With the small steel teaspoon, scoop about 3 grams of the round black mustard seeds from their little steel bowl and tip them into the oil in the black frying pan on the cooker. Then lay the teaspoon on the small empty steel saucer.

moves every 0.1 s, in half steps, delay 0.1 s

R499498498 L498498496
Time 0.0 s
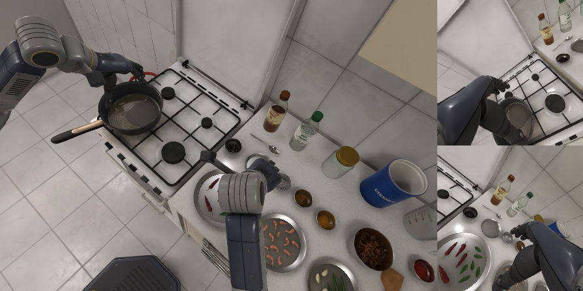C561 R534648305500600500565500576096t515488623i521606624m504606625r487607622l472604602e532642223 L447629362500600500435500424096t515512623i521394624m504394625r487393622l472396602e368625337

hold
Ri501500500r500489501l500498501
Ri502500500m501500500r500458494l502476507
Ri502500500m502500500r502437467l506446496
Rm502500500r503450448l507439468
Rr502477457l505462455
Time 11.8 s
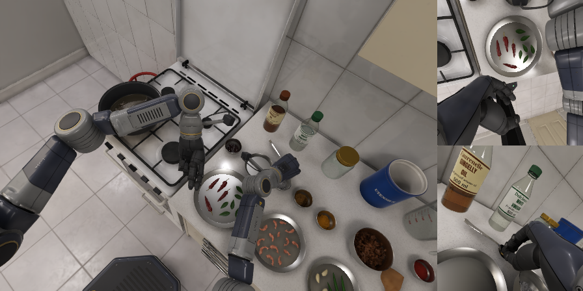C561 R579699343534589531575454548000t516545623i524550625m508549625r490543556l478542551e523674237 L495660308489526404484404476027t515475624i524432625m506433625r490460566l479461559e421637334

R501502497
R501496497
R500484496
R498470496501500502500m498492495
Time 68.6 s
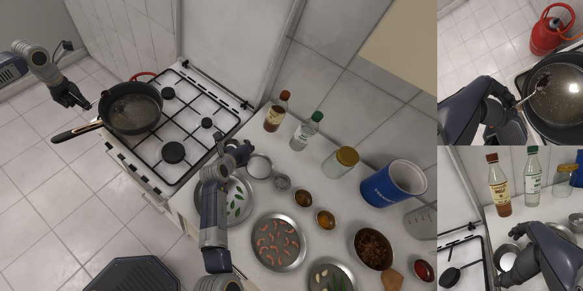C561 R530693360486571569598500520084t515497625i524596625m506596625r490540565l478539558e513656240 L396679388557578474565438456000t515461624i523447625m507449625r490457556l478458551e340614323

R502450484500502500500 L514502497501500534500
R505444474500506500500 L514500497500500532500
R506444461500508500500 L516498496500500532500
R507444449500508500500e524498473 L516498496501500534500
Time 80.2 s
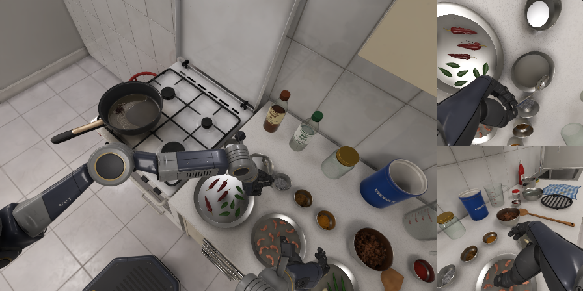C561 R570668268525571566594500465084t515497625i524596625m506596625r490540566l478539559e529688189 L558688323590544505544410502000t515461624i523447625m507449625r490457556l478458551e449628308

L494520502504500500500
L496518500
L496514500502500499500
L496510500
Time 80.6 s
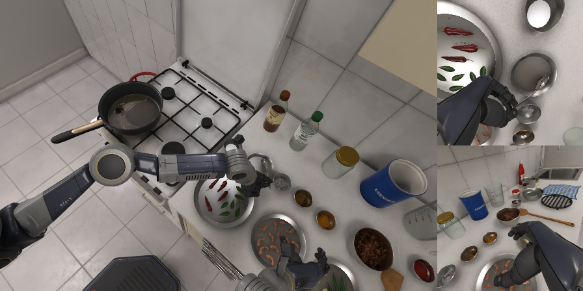C561 R570668268525571566594500465084t515497625i524596625m506596625r490540566l478539559e529688189 L558691323590544506544410500000t515461624i523447625m507449625r489457556l478458551e450629308

L496510500502500499500
L496508502
L496506500
hold
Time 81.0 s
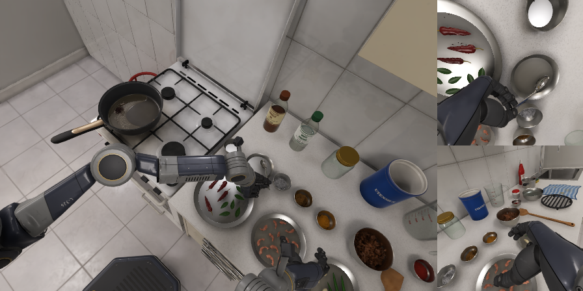C561 R570668268525571566594500465084t515497625i524596625m506596625r490540566l478539559e529688189 L558694323590543506544410499000t515461624i523447625m507450625r489457556l478458551e450631308

L495504498
hold
hold
L497504499t500495499i500502499m500502499
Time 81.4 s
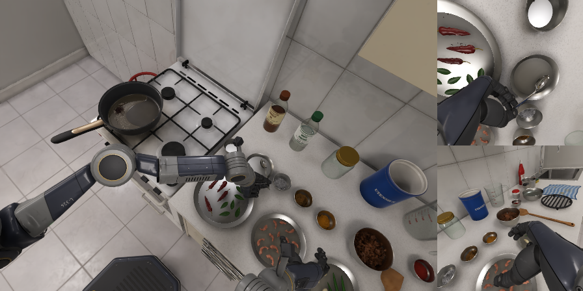C561 R570668268525571566594500465084t515497625i524596625m506596625r490540566l478539559e529688189 L558694323590543506544410499000t515461624i523447625m507450625r489457556l478458551e450631308

L499502498t500499500i500500501m500501500
L499502498t500501500i500498500m500498500
L499502498497500499500t500500499i500500499m500500499
L499500498t500501499i500499499m500498499
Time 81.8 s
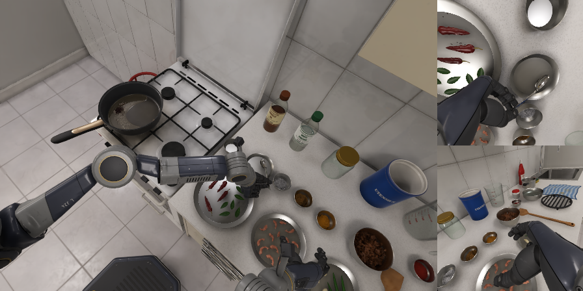C561 R570668268525571566594500465084t515497625i524596625m506596625r490540566l478539559e529688189 L558694323590544506544410499000t516463625i523446626m507449626r489457556l478458551e450631308

Lt500499500i499500500m500499500
L500500500t499508500i500491500m501486500r500501502l500501501
Lt499506500i500495500m500488500
L499502498497500499500t499511500i501489500m500481499r500502506l501502505
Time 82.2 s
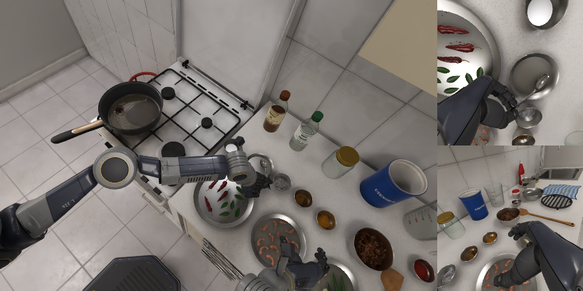C561 R570668268525571566594500465084t515497625i524596625m506596625r490540566l478539559e529688189 L559694323590544506544410500004t516465624i523444625m507447625r490458556l478458551e451632307

Lt500502500i501496500m499486500r500501504l501501503
L497506499t500506500i500492500m498482500l501502504
L500500500t500503500r500500502l501501504
Lt500506500i500493500m498486500
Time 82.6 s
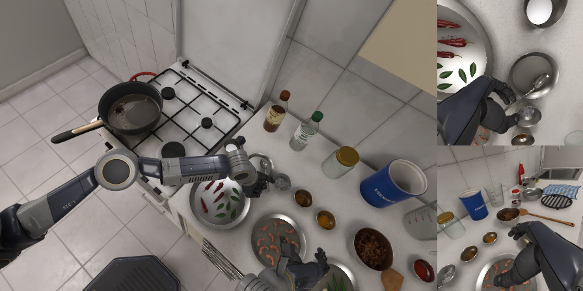C561 R570668268525571566594500465084t515497625i524596625m506596625r490540566l478539559e529688189 L559694324590544505544410501025t515473624i524434625m506431624r490459561l478460555e451633306

Lt500505500m499488501r500500502
L498506496497502499500t500506500i500495500m499486501r500500502l500500501
Lt500505500i500495500m500485501r500500502l500500501
L498508496498500501500t500505500i500495500m500484501r500500502
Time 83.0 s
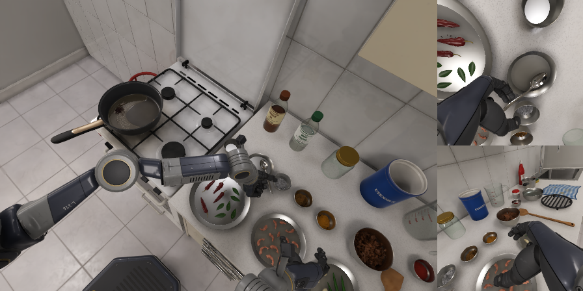C561 R569668268525571566594500465084t515497625i524596625m506596625r490540566l478539559e529688189 L560693324590543505543410501038t515479624i524427625m505426623r490460564l479461559e452634306

L498508496498500501500t500505500i500496500m500483501r500500502
L498508496t500505500i500496500m500481501
L498510496m500481501
L498512496498500501500m500482501
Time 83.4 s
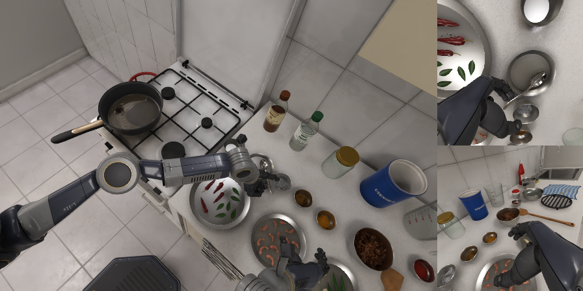C561 R570668268525571566594500465084t515497625i524596625m506596625r490540566l478539559e528688189 L561692324590544505544410502048t515485624i524421625m505422623r490460566l478461559e453635305

Lm501482502
hold
hold
L497510497
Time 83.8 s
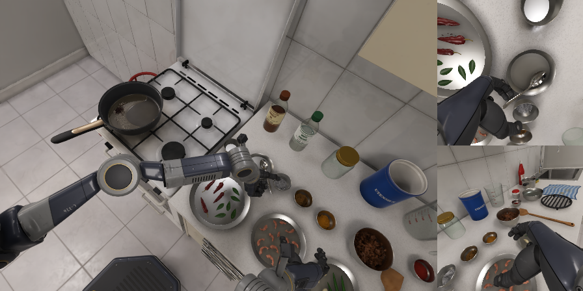C561 R569668268525571566594500465084t515497625i524596625m506596625r490540566l478539559e528688189 L561692324590544504544410502052t514487624i524420625m506419625r490460566l478461559e453635304

L495506498
L492500497
L490490496t500501500i500499500m500484500
L486480497m500487500
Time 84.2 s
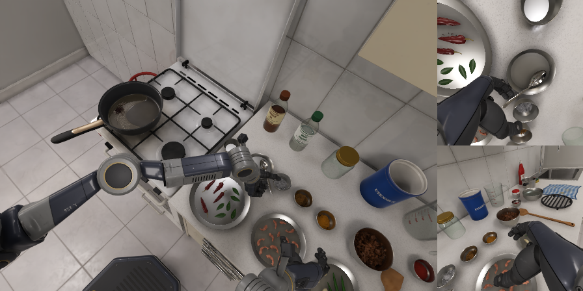C561 R570668268525571566594500465084t515497625i524596625m506596625r490540566l478539559e529688189 L561692324590544504544410502054t515487624i524420625m507416626r490460566l478461559e453634305

L482472499t501503500i500497500m499490499
L473460507m499499499e476460521
L462454513499502498500t500503500i500497500m500509499
L448456526499506498500t500502500m500511500
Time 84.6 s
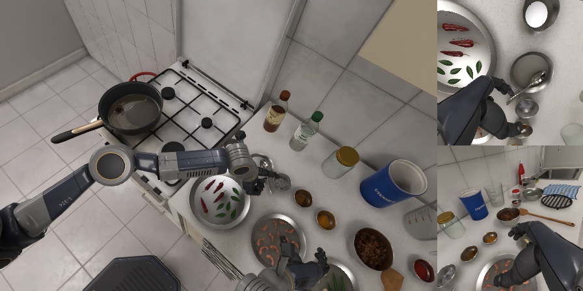C561 R570668268525571566594500465084t515497625i524596625m506596625r490540566l478539559e529688189 L557686324590544504544410502064t515489624i524417625m506403625r490460566l478461559e449627309

L437460536500506500500t500502500i500497500
L429462542500506500500i500498500m500503500e438460543
L431468537500508500500
L454482521t500501500e462492529
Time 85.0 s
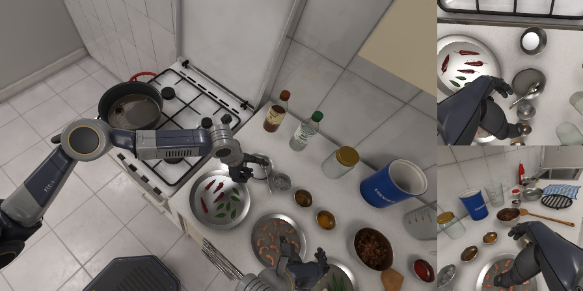C561 R570668268525571566594500465084t515497625i524596625m506596625r490540566l478539559e529688189 L543676332590544500544410500062t515491624i524414625m506414625r490460566l478461559e432615321

L484494504e486518519
Le500532515
Le500534515
L480494508500500500500t500501500i500499500m500499500
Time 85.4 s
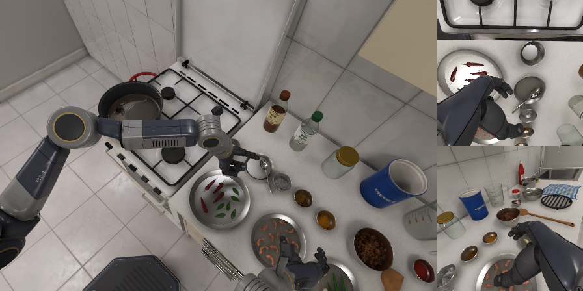C561 R570668268525571566594500465084t515497625i524596625m506596625r490540566l478539559e529688189 L539675334590544498544410499063t515492624i524414625m506414625r490460566l478461559e430618324

L444484523500504500500e448504532
L417476534500506500500t500502500i500498500m500498500
L409476537499508498500t500502500
L413476536499508498500t500503500i500498500m500498500
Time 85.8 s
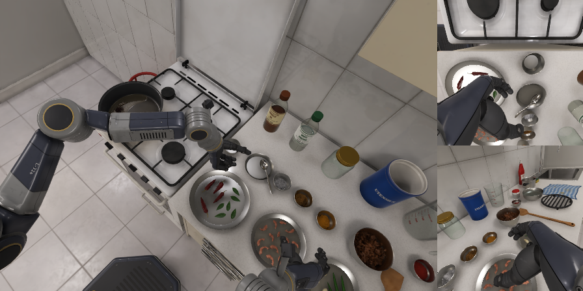C561 R570668268525571566594500465084t515497625i524596625m506596625r490540566l478539559e529688189 L529672338590544497544410499065t515493624i524413625m506413625r490460566l478461559e419619330

L418478531500508500500i500498500
L420480531500506500500t500502500i500498500m500498500e427518523
L420480533500506500500i500498500e427534523
L428482530500506500500t500502500m500498500e440536518
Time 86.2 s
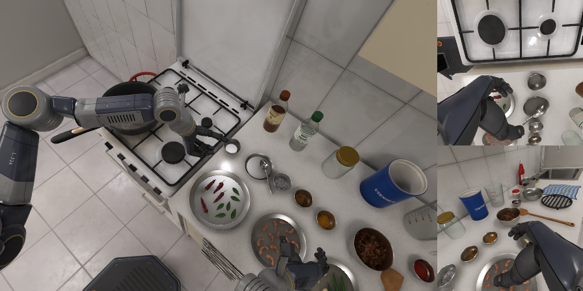C561 R570668268525571566594500465084t515497625i524596625m506596625r490540566l478539559e529688189 L508667347590543491543410496070t515496624i524411625m506411625r490460566l478461559e396621337

L446486522500504500500e459526510
L468492511e478514505
L487496501500502500500
hold
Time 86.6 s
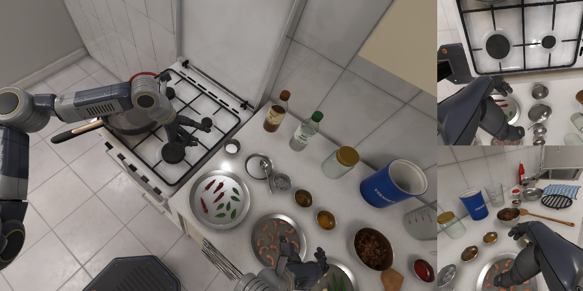C561 R569668268525571566594500465084t515497625i524596625m506596625r490540566l478539559e529688189 L498664351589543489543410495073t515497624i524410625m506409625r490460566l478461559e389625339

hold
hold
hold
hold
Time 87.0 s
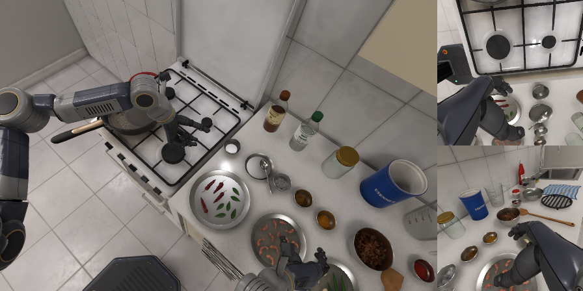C561 R570668268525571566594500465084t515497625i524596625m506596625r490540566l478539559e529688189 L498664351589543488543410495073t515497624i524410625m506409625r490460566l478461559e389625339

hold
hold
hold
hold
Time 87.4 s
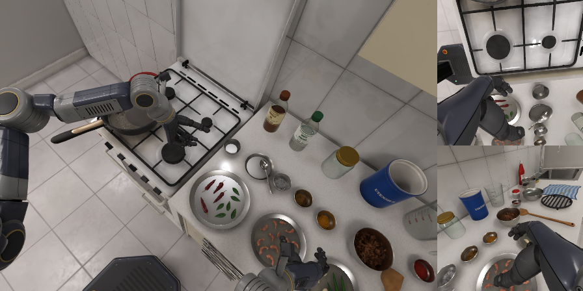C561 R569668268525571566594500465084t515497625i524596625m506596625r490540566l478539559e529688189 L498664351589543488543410495073t515497624i524410625m506409625r490460566l478461559e389625339

hold
hold
hold
hold
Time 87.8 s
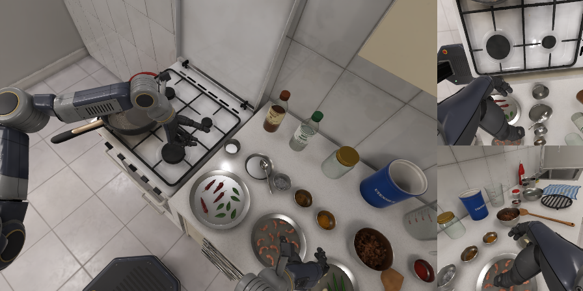C561 R569668268525571566594500465084t515497625i524596625m506596625r490540566l478539559e529688189 L498664351589543488543410495073t515497624i524410625m506409625r490460566l478461559e389625339

hold
hold
hold
hold
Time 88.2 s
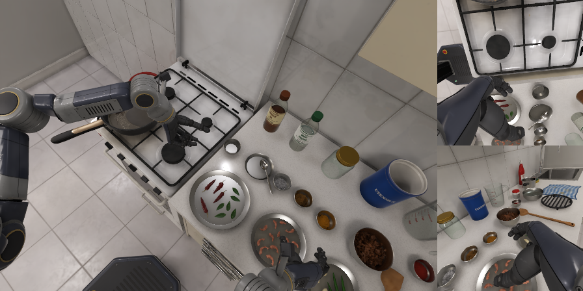C561 R569668268525571566594500465084t515497625i524596625m506596625r490540566l478539559e529688189 L498664351589543488543410495073t515497624i524410625m506409625r490460566l478461559e389625339

done
